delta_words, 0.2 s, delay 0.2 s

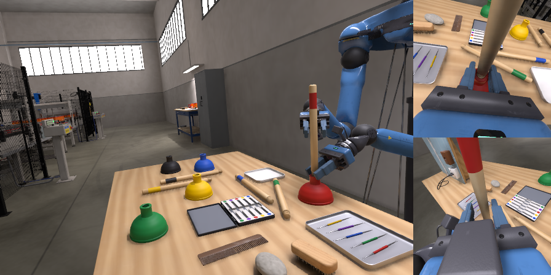R 340 142 772, -37 30 -88, -92 0 39, 42. L 330 276 763, -87 46 -21, -23 0 97, 31. Base. Camera 367, -2 16 99, 100 9 0

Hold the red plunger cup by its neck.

R up 31 away 9 tipnear 3 ccw 6 tipleft 1 L left 1 up 17 tipnear 4 tipleft 1 close 31 B500500500
